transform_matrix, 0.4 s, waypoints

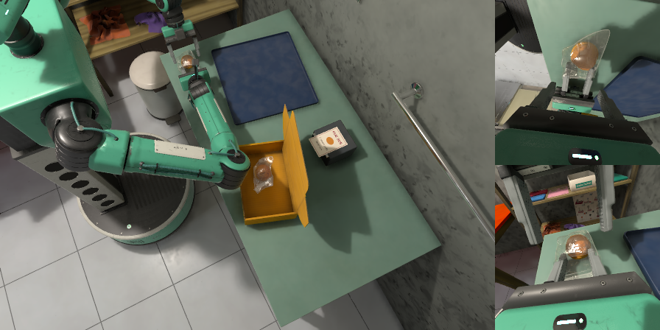R 449 135 18, 6 91 -41, 100 -6 0, 42. L 449 140 83, -3 -53 -85, 100 -6 0, 84. Base. Camera 305 -747 1187, 15 33 -93, 91 -41 0
right matrix: 0.026 0.998 0.059 0.449 0.412 -0.065 0.909 0.135 0.911 0.001 -0.413 0.018; gripper: 0.042
left matrix: 0.049 0.998 -0.030 0.449 0.847 -0.057 -0.528 0.140 -0.529 0.001 -0.849 0.083; gripper: 0.084
base: 0.000 0.000 0.000

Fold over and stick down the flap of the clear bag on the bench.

right matrix: 0.021 0.998 0.058 0.449 0.416 -0.061 0.907 0.135 0.909 0.005 -0.416 0.018; gripper: 0.052
left matrix: 0.046 0.998 -0.034 0.449 0.841 -0.056 -0.538 0.140 -0.539 -0.004 -0.842 0.082
